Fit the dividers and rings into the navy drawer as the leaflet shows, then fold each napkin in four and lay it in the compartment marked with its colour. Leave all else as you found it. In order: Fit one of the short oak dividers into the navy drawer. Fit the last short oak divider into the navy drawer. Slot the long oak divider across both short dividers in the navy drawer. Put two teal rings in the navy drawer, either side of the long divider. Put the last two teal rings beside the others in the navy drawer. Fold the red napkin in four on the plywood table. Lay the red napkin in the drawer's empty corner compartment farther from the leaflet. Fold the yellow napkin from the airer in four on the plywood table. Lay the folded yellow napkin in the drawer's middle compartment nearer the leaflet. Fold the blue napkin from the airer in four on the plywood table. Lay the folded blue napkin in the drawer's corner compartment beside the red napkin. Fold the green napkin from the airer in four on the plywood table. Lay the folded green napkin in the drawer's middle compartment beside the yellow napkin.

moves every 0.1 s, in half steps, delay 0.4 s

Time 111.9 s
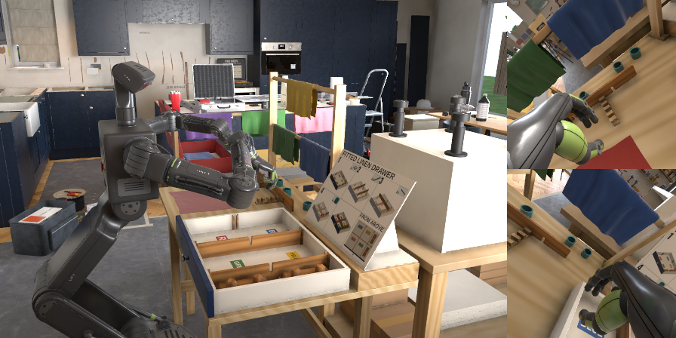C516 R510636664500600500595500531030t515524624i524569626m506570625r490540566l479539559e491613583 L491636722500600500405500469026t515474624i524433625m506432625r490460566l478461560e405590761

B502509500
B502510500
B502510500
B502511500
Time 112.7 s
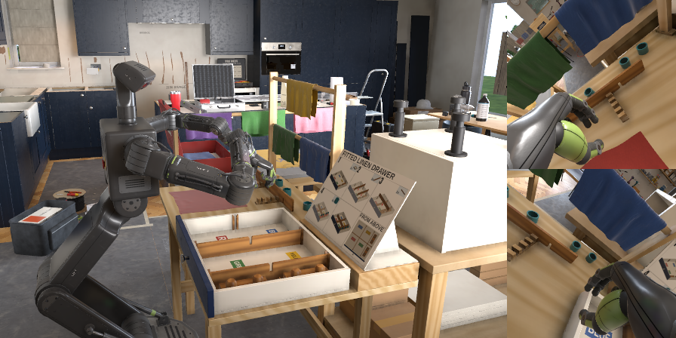C516 R509636672500600500595500531030t515524624i524569626m506570625r490540566l479539559e489613591 L489636730500600500405500469026t515474624i524433625m506432625r490460566l478461560e404590768

B502510500
B502510500
B502510501
B502510501
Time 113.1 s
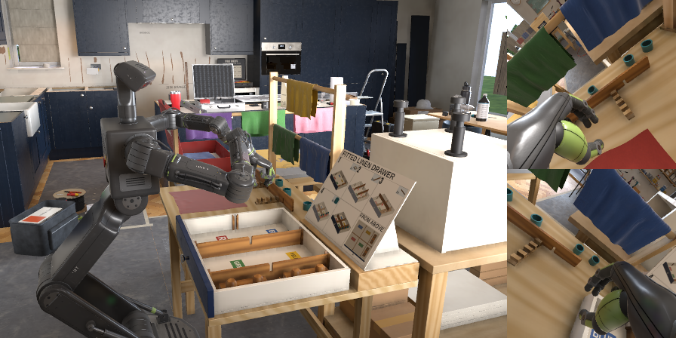C516 R508636677500600500595500531030t515524624i524569626m506570625r490540566l479539559e489613596 L489636735500600500405500469026t515474624i524433625m506432625r490460566l478461560e403590773

B502509500
B502509499
B502508500
B502507500
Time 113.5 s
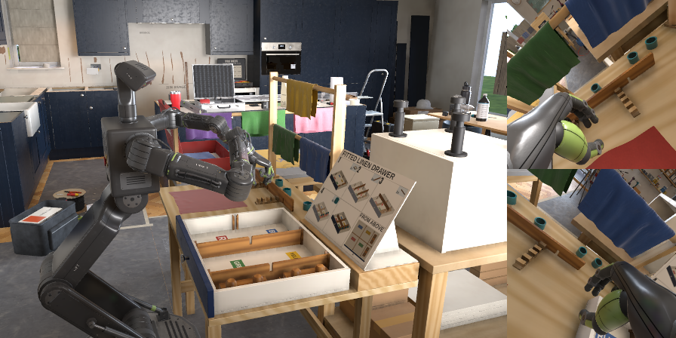C516 R507636681500600500595500532030t515524624i524569626m506570625r490540566l479539559e488613600 L488636739500600500405500469026t515474624i524433625m506432625r490460566l478461560e402590777

B502506500
B501506500
B501505500
B501504500
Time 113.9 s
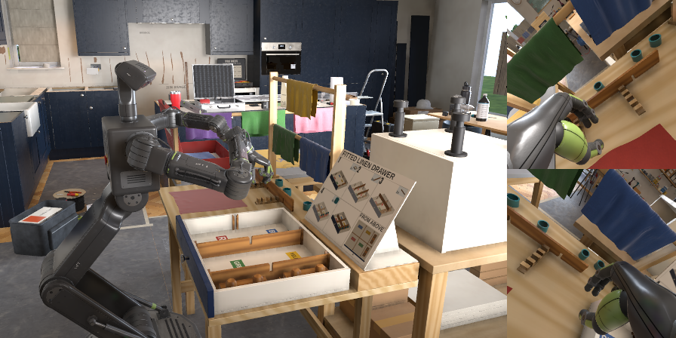C516 R507636685500600500595500531030t515524624i524569626m506570625r490540566l479539559e487613604 L487636743500600500405500469026t515474624i524433625m506432625r490460566l478461560e401590781

B501503500
B500502500
B500502500
hold
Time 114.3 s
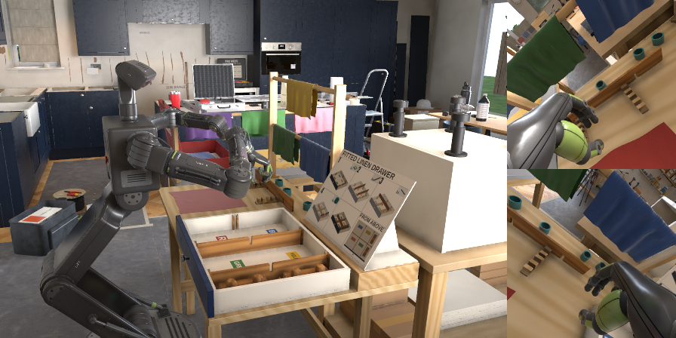C516 R507636687500600500595500531030t515524624i524569626m506570625r490540566l479539559e487613606 L487636745500600500405500469026t515474624i524433625m506432625r490460566l478461560e401590783

hold
hold
hold
hold
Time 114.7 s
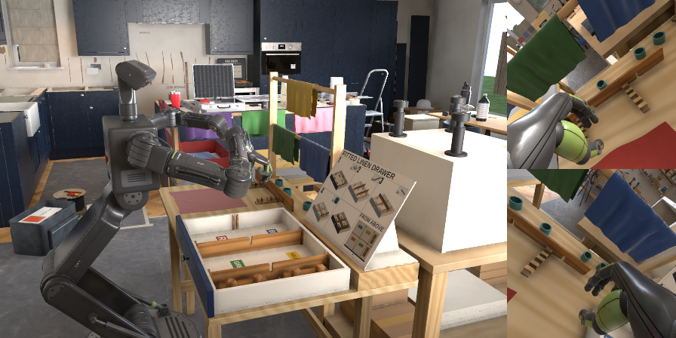C516 R506636688500600500595500531030t515524624i524569626m506570625r490540566l479539559e487613607 L487636746500600500405500469026t515474624i524433625m506432625r490460566l478461560e401590784

hold
hold
hold
hold
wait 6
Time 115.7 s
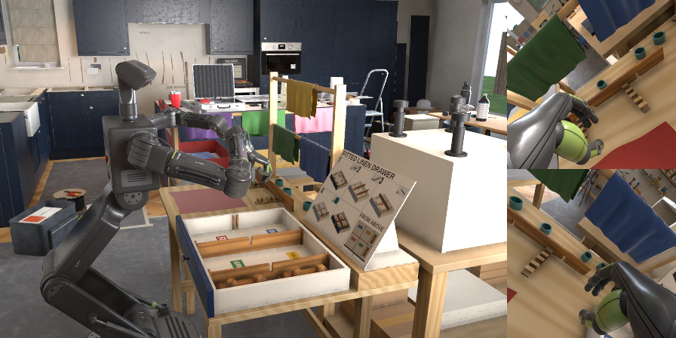C516 R506636687500600500595500531030t515524624i524569626m506570625r490540566l479539559e487613607 L487636745500600500405500469026t515474624i524433625m506432625r490460566l478461560e401590784

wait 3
R503504510t500498500i500502499m501502500 L503504510t500503500i500497500m500497500
R509506519 L509506521t500504500i500496500m500496500
R514508530i500502500 L515508532
R518508538 L518508538
R521510548 L521510546
R523512551 L523512551
R524514555 L526514555
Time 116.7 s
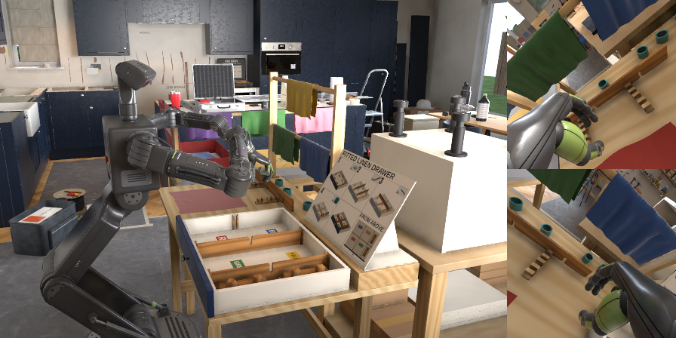C516 R509637692500600500595500531034t515522624i524571625m507571625r490540566l479539559e487613610 L489637751500600500405500469034t515478624i524429625m506429625r490460566l478461560e400590784

R526514555 L526514555
R526512553 L526512555
R526512553 L526512555
R524512553 L526512555
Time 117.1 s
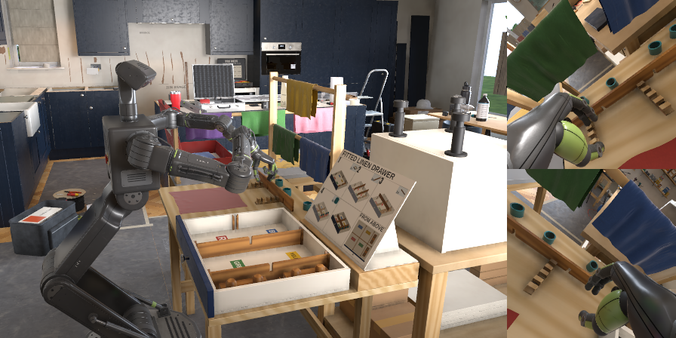C516 R513639702500600500595501531034t515522624i524571625m507572625r490540566l479539559e486612621 L494639760500600500405499469034t515478624i524429625m506428625r490460566l478461560e400591784

R524514553 L526512555e511498494
R526514553 L526512553
R525514551 L525512551
R527522545e483478551 L527522545
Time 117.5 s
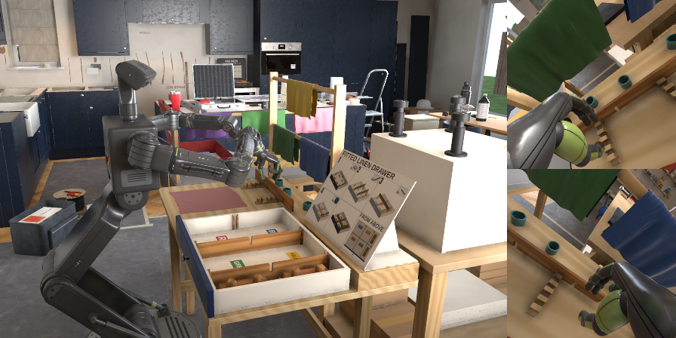C516 R519642714499600500595501531034t515522624i524571625m507572625r490540566l479539559e484611632 L500642773499600500405499469034t515478624i524429625m506428625r490460566l478461560e402593783

R527530535e486476542 L527530536502498498500
R525534521e490480530 L525536523
R522534511e491488521 L522536511
R517528506e492492515 L515526504
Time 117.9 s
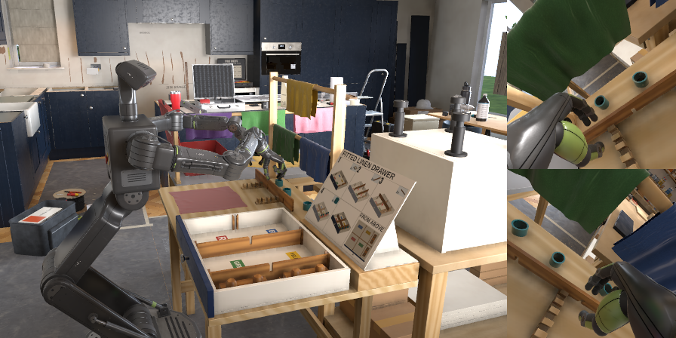C516 R526646727500600499595501531034t515522624i524571625m507572625r490540566l479539559e480607644 L507646785499600499405499469034t515478624i524429625m506428625r490460566l478461560e406594781

R510518503e495492511 L508518503
R506514501e495498509 L506514501
R506512501e495496509 L506512501
hold
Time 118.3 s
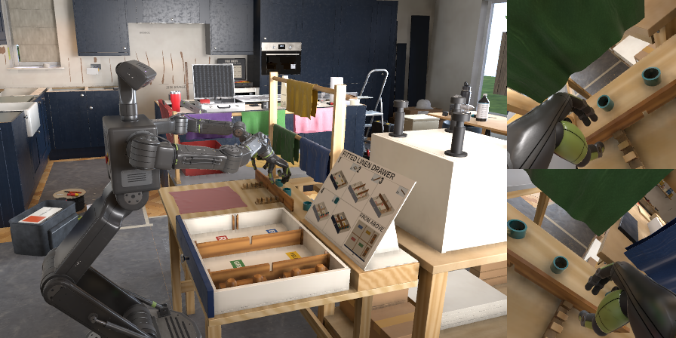C516 R530653729500600500595500531034t515522624i524571625m507572625r490540566l479539559e478604650 L511653788500600500405500468034t515478624i524429625m506428625r490460566l478461560e411597778

hold
hold
hold
hold
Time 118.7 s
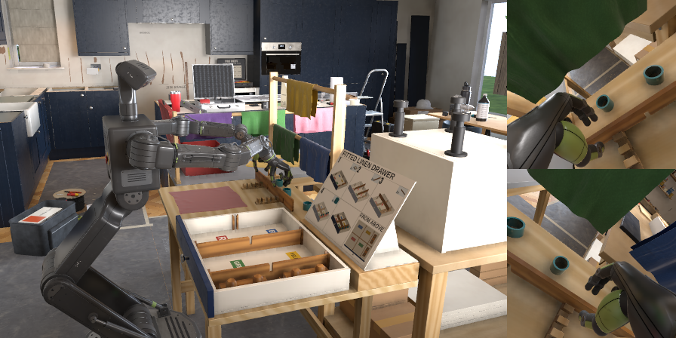C516 R531655730500600500595500532034t515522624i524571625m507572625r490540566l479539559e477603651 L512655788500600500405500468034t515478624i524429625m506428625r490460566l478461560e413599777

hold
R500512498 L500510498
R500520498 L500520498
R498526498e496504503 L500528498
R498526498e498500502 L498526498
R498524498 L497524496
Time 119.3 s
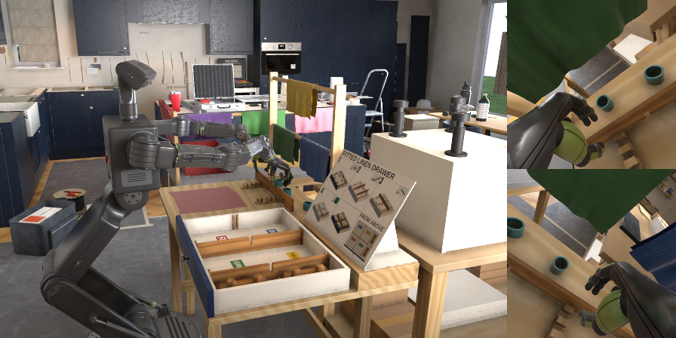C516 R531656730500600500595500531034t515522624i524571625m507572625r490540566l479539559e477604651 L512655788500600500405500468034t515478624i524429625m506428625r490460566l478461560e413599777

R498520498 L498522498
R498512498
hold
hold
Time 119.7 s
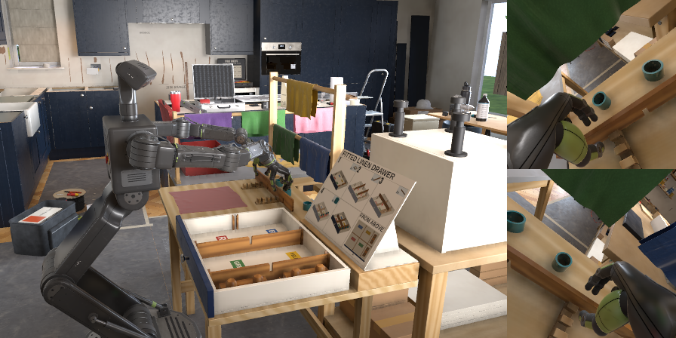C516 R531661730500600500595500531034t515522624i524571625m507572625r490540566l479539559e476605652 L512661788500600500405500468034t515478624i524429625m506428625r490460566l478461560e413602776

hold
R500502498
Rt500505500i499495500m500496500 Lt500494500i500504500m500504500
hold
Ri500495500m500496500 Li500504500m500504500
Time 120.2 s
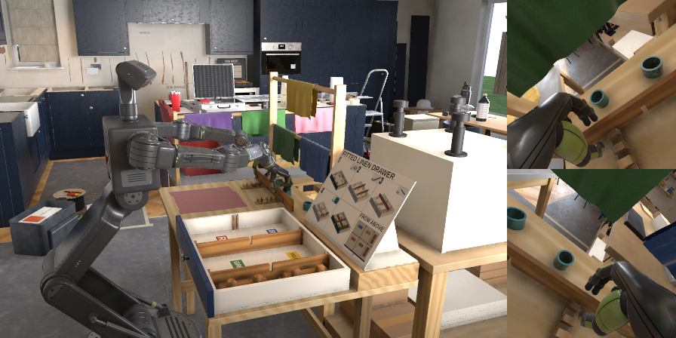C516 R531662730500600500595500531034t515522624i524571625m507572625r490540566l479539559e476606652 L512662788500600500405500468034t515478624i524429625m506428625r490460566l478461560e413602776

Rt500504500i500495500m500496500 Lt500496500i500504500m500504500
Ri500495500m500496500 Lt500496500i500504500m500504500
Rt500503500i500494500m500496500 Lt500496500i500505500m500504500
Rt500504500i500494500m500496500 Lt500496500i500505500m500504500
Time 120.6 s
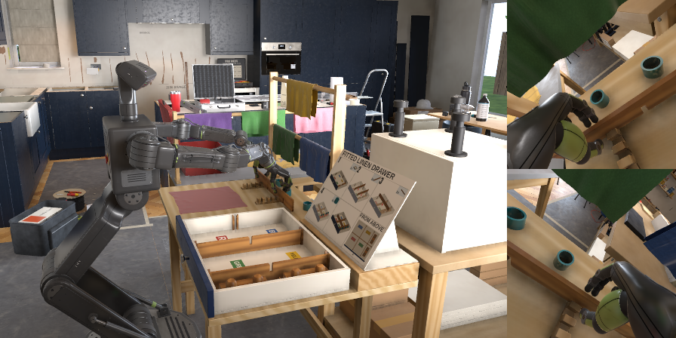C516 R531663730500600500595500531025t515527624i523566625m507568625r490540566l479539559e476606652 L512662788500600500405500468025t515473624i524433625m506432625r490460566l478461560e413602776

Ri500494500m500496500 Lt500496500i500505500m500504500
Rt500504500i500494500m500495500 Lt500496500i500505500m500504500
Rt500504500i500494499m500495500 Lt500496500i500505500m500504500
Rt500504500i500494499m500495500 Lt500496500i500505500m500504500
